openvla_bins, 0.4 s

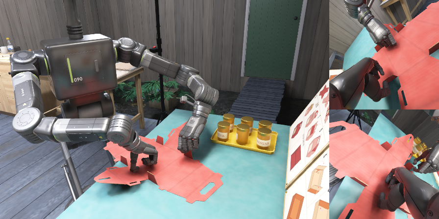R -80 218 897, -2 95 32, 68 -22 70, 18, tips 17 24 106, 17 70 108, 6 44 75, -10 40 66, -21 39 60. L 95 159 926, 11 93 34, 70 -32 64, 8, tips 17 -29 106, 18 -62 107, 6 -43 74, -10 -40 66, -22 -39 59. Base. Camera 554, -5 -92 -40

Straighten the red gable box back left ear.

128 128 128 128 128 128 68 128 128 128 128 128 128 128 128 128 128 128 128 128 128 128 128 135 131 128 128 128 23 128 128 129 128 126 129 128 128 128 128 128 129 129 128 128 128 128 128
